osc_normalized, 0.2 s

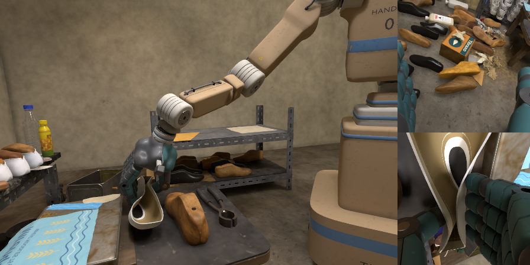R 556 -673 48, 12 -47 -87, 70 -59 41, 10, tips 0 -23 179, 43 13 183, 14 13 183, -14 13 183, -43 13 183. L 457 321 163, 68 -60 -42, -51 -80 32, 156, tips 0 97 180, 43 -93 183, 14 -93 183, -14 -93 183, -43 -93 183. Camera 984 -191 316, -84 -52 -16, -52 85 -4

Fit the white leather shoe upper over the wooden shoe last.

[-0.004, 0.000, 0.149, 0.003, 0.000, 0.007, 0.86, 0.000, 0.000, 0.000, 0.000, 0.000, 0.000, 0.000, 0.000, 0.000, 0.000, 0.000, 0.000, 0.000, 0.000, 0.000, 0.000, 0.000, 0.000, 0.000, 0.000, 0.000, -1.00, 0.000, 0.000, 0.000, 0.000, 0.000, 0.000, 0.000, 0.000, 0.000, 0.000, 0.000, 0.000, 0.000, 0.000, 0.000]
